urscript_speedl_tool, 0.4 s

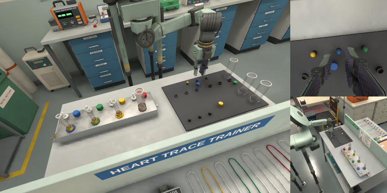R 244 446 593, -1 100 0, 99 1 15, 25. Base. Camera 521, -8 71 70, 99 11 0

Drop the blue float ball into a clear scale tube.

speedl(in_tool([-0.002, -0.001, 0.038, 0.00, 0.00, 0.00]), a=5)
rq_move(202)
set_base([0.000, 0.000, 0.000])
